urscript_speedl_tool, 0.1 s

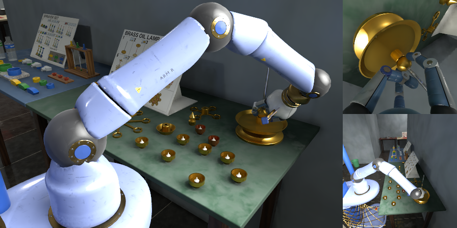R 307 420 844, -19 70 69, -19 -72 67, 37, tips 0 28 103, 24 11 149, -23 10 149. Base. Camera 500, 0 44 90, 100 0 0

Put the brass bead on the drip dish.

speedl(in_tool([0.000, 0.000, 0.000, 0.00, 0.00, 0.00]), a=5)
rq_move(215)
set_thumb([0.000, 0.000, 0.000])
set_index([0.071, 0.030, 0.009])
set_middle([-0.067, 0.028, 0.008])
set_base([0.000, 0.000, 0.00])
